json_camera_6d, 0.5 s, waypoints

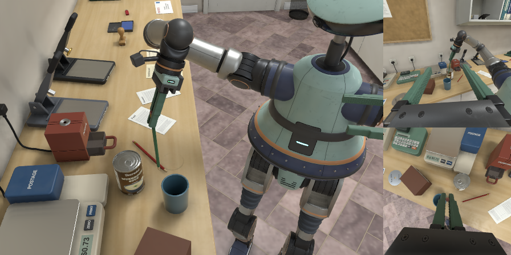R -101 -17 816, -31 86 41, -34 -51 79, 7. L 315 -27 630, -97 -11 21, 22 -71 67, 80. Camera 847, 0 -72 -69
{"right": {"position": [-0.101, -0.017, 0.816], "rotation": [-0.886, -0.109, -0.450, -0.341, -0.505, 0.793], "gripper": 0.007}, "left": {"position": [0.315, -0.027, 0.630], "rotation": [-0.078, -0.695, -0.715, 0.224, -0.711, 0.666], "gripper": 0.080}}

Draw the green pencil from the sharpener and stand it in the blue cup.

{"right": {"position": [-0.063, 0.012, 0.817], "rotation": [-0.891, -0.106, -0.442, -0.343, -0.481, 0.807], "gripper": 0.000}, "left": {"position": [0.314, -0.027, 0.630], "rotation": [-0.078, -0.694, -0.716, 0.224, -0.712, 0.666], "gripper": 0.080}}
